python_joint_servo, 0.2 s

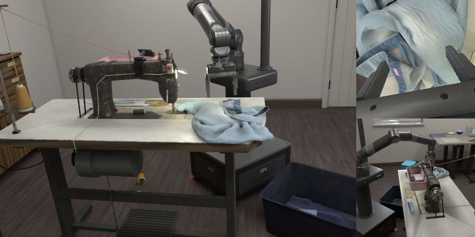R joints -20 55 48 70 -40 71 8, 548 503 895, 0 1 -100, 86 -50 0, 99. Camera 1396 1532 1321, -48 -79 -37, -83 55 -8
arm.servo_j([-0.351, 0.962, 0.839, 1.225, -0.698, 1.236, 0.138])
arm.gripper.move(0.099)

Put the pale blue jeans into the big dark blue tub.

arm.servo_j([-0.355, 0.988, 0.829, 1.232, -0.713, 1.207, 0.147])
